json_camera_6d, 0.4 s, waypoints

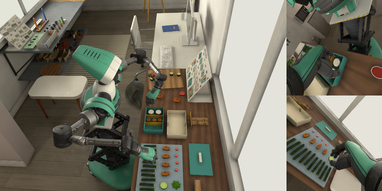R 31 359 1302, 6 72 69, 99 -10 1, 13, tips 15 33 125, 24 61 125, 6 61 125, -10 40 66, -21 39 59. L 61 55 1771, 8 73 68, 72 -51 47, 32, tips 15 -15 124, 15 -79 125, 7 -44 74, -10 -40 66, -21 -39 60. Base. Camera 2214, -7 -72 -69
{"right": {"position": [0.031, 0.359, 1.302], "rotation": [-0.081, -0.682, 0.727, 0.995, -0.102, 0.015], "gripper": 0.013, "thumb": [0.015, 0.033, 0.125], "index": [0.024, 0.061, 0.125], "middle": [0.006, 0.061, 0.125], "ring": [-0.010, 0.040, 0.066], "little": [-0.021, 0.039, 0.059]}, "left": {"position": [0.061, 0.055, 1.771], "rotation": [-0.694, -0.449, 0.562, 0.716, -0.513, 0.474], "gripper": 0.032, "thumb": [0.015, -0.015, 0.124], "index": [0.015, -0.079, 0.125], "middle": [0.007, -0.044, 0.074], "ring": [-0.010, -0.040, 0.066], "little": [-0.021, -0.039, 0.060]}, "base": [0.000, 0.000, 0.000]}

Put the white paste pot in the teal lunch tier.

{"right": {"position": [0.030, 0.360, 1.302], "rotation": [-0.081, -0.682, 0.727, 0.995, -0.102, 0.015], "gripper": 0.013, "thumb": [0.015, 0.033, 0.125], "index": [0.024, 0.061, 0.125], "middle": [0.006, 0.061, 0.125], "ring": [-0.010, 0.040, 0.065], "little": [-0.021, 0.039, 0.059]}, "left": {"position": [0.045, -0.024, 1.857], "rotation": [-0.811, -0.349, 0.470, 0.580, -0.582, 0.569], "gripper": 0.032, "thumb": [0.015, -0.014, 0.124], "index": [0.015, -0.079, 0.125], "middle": [0.007, -0.044, 0.073], "ring": [-0.010, -0.040, 0.066], "little": [-0.021, -0.039, 0.060]}, "base": [0.000, 0.000, 0.000]}
